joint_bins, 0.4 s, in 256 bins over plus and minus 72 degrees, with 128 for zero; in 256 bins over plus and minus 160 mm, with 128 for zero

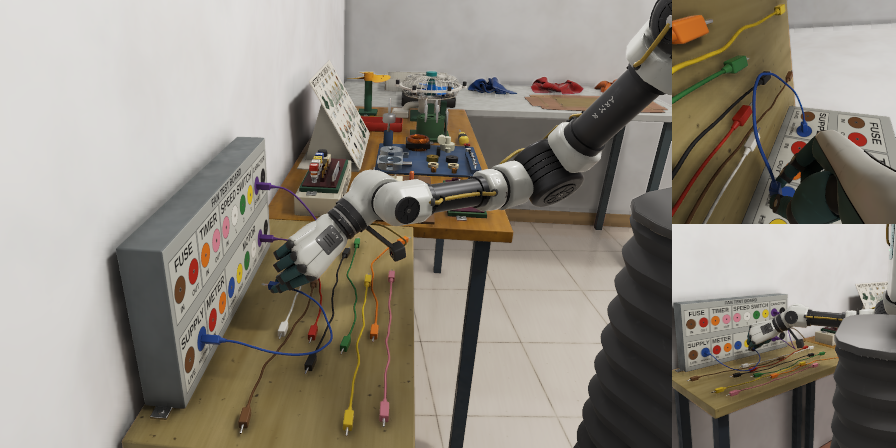R joints 0 36 94 40 -34 -68, 519 -453 60, 59 -49 -65, 63 77 -1, 1, tips 14 35 125, 16 56 127, 6 45 63, -10 43 56, -22 42 51. Torso joints 396. Base. Camera 752 303 532, -37 -83 -42, -91 41 0

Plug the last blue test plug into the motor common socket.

141 129 114 154 123 98 0 128 128 128 128 128 128 128 128 128 128 128 128 128 128 128 128 128 128 128
